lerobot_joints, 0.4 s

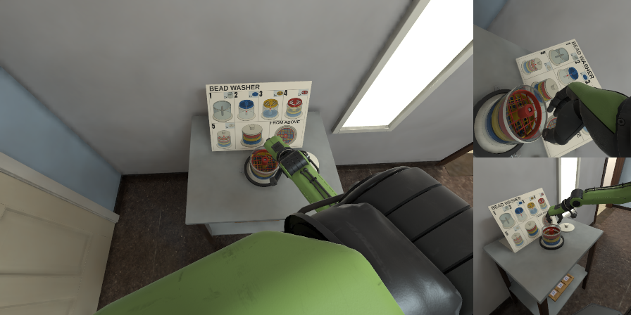R joints -14 23 96 -37 0, 433 -344 140, 16 -36 -92, 98 15 12, 32, tips 15 23 124, 24 70 125, 6 70 125, -10 40 66. Torso joints 909. Base. Camera 109 -27 885, 44 -20 -88, -42 -91 0
{"j1.pos": -13.9, "j2.pos": 23.1, "j3.pos": 96.0, "j4.pos": -36.7, "j5.pos": -0.2, "grip.pos": 34, "thumb_x.pos": 14.7, "thumb_y.pos": 22.9, "thumb_z.pos": 124.1, "index_x.pos": 23.9, "index_y.pos": 70.4, "index_z.pos": 125.1, "middle_x.pos": 5.9, "middle_y.pos": 70.3, "middle_z.pos": 125.0, "ring_x.pos": -10.1, "ring_y.pos": 40.1, "ring_z.pos": 65.5, "t1.pos": 908.7, "forward.pos": 0.0, "left.pos": 0.0, "turn_left.pos": 0.0}

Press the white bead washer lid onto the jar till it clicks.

{"j1.pos": -15.9, "j2.pos": 27.2, "j3.pos": 92.2, "j4.pos": -29.4, "j5.pos": 9.0, "grip.pos": 50, "thumb_x.pos": 14.7, "thumb_y.pos": 14.9, "thumb_z.pos": 124.1, "index_x.pos": 23.9, "index_y.pos": 78.4, "index_z.pos": 125.1, "middle_x.pos": 5.9, "middle_y.pos": 79.3, "middle_z.pos": 125.0, "ring_x.pos": -10.1, "ring_y.pos": 40.2, "ring_z.pos": 65.6, "t1.pos": 908.7, "forward.pos": 0.0, "left.pos": 0.0, "turn_left.pos": 0.0}
